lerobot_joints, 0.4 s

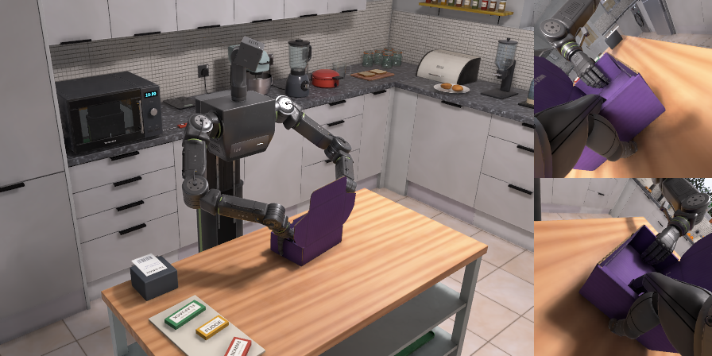R joints 57 36 -72 79 93 -67 -64, 511 -124 24, 0 -10 -100, -13 99 -10, 35, tips 13 20 104, 18 68 105, 3 68 106, -10 66 102, -23 60 92. L joints 45 39 -62 91 86 -57 -49, 485 96 14, 0 -5 -100, -12 99 -5, 28, tips 13 -19 104, 18 -60 105, 3 -60 105, -10 -60 102, -23 -62 92. Torso joints 793. Base. Camera 1777 -1238 1107, -71 57 -42, 62 78 1
{"right_j1.pos": 57.4, "right_j2.pos": 36.1, "right_j3.pos": -72.2, "right_j4.pos": 79.3, "right_j5.pos": 93.4, "right_j6.pos": -67.3, "right_j7.pos": -63.9, "right_grip.pos": 44, "right_thumb_x.pos": 13.1, "right_thumb_y.pos": 20.0, "right_thumb_z.pos": 104.2, "right_index_x.pos": 17.5, "right_index_y.pos": 68.2, "right_index_z.pos": 105.4, "right_middle_x.pos": 2.9, "right_middle_y.pos": 68.0, "right_middle_z.pos": 105.6, "right_ring_x.pos": -10.4, "right_ring_y.pos": 66.0, "right_ring_z.pos": 102.1, "right_little_x.pos": -23.5, "right_little_y.pos": 60.2, "right_little_z.pos": 92.0, "left_j1.pos": 44.7, "left_j2.pos": 39.5, "left_j3.pos": -62.4, "left_j4.pos": 90.7, "left_j5.pos": 85.7, "left_j6.pos": -56.8, "left_j7.pos": -49.0, "left_grip.pos": 35, "left_thumb_x.pos": 12.9, "left_thumb_y.pos": -19.1, "left_thumb_z.pos": 104.4, "left_index_x.pos": 17.5, "left_index_y.pos": -60.0, "left_index_z.pos": 105.3, "left_middle_x.pos": 3.5, "left_middle_y.pos": -59.5, "left_middle_z.pos": 105.2, "left_ring_x.pos": -10.5, "left_ring_y.pos": -60.3, "left_ring_z.pos": 101.9, "left_little_x.pos": -23.2, "left_little_y.pos": -61.7, "left_little_z.pos": 91.8, "t1.pos": 792.9, "forward.pos": 0.0, "left.pos": 0.0, "turn_left.pos": 0.0}

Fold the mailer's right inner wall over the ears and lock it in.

{"right_j1.pos": 55.1, "right_j2.pos": 37.2, "right_j3.pos": -69.2, "right_j4.pos": 77.8, "right_j5.pos": 98.4, "right_j6.pos": -66.7, "right_j7.pos": -69.0, "right_grip.pos": 39, "right_thumb_x.pos": 12.1, "right_thumb_y.pos": 24.0, "right_thumb_z.pos": 104.2, "right_index_x.pos": 17.2, "right_index_y.pos": 68.0, "right_index_z.pos": 105.4, "right_middle_x.pos": 2.9, "right_middle_y.pos": 67.7, "right_middle_z.pos": 105.6, "right_ring_x.pos": -10.3, "right_ring_y.pos": 65.8, "right_ring_z.pos": 102.1, "right_little_x.pos": -23.5, "right_little_y.pos": 61.2, "right_little_z.pos": 92.0, "left_j1.pos": 44.5, "left_j2.pos": 39.5, "left_j3.pos": -62.4, "left_j4.pos": 90.4, "left_j5.pos": 85.9, "left_j6.pos": -56.6, "left_j7.pos": -49.2, "left_grip.pos": 39, "left_thumb_x.pos": 13.0, "left_thumb_y.pos": -18.3, "left_thumb_z.pos": 104.5, "left_index_x.pos": 17.2, "left_index_y.pos": -60.8, "left_index_z.pos": 105.1, "left_middle_x.pos": 3.4, "left_middle_y.pos": -62.2, "left_middle_z.pos": 105.8, "left_ring_x.pos": -10.4, "left_ring_y.pos": -61.1, "left_ring_z.pos": 101.9, "left_little_x.pos": -23.2, "left_little_y.pos": -62.3, "left_little_z.pos": 91.7, "t1.pos": 792.8, "forward.pos": 0.0, "left.pos": 0.0, "turn_left.pos": 0.0}
